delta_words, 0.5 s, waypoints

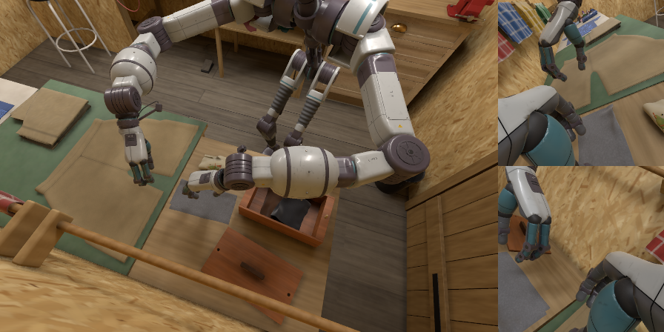R -337 747 381, 3 98 -22, 15 -22 -96, 44, tips 21 26 153, 30 90 154, 6 91 154. L -136 779 320, -4 100 0, 100 4 -7, 47, tips 22 -24 153, 30 -91 155, 6 -92 155. Camera 1690, 2 88 48, 100 -2 0

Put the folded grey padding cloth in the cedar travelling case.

R left 12 up 6 near 5 tipaway 1 ccw 3t500500500i500500500m500501500 L left 19 down 9 near 2 tipaway 1 cw 12 tipright 3t500500500i500500499
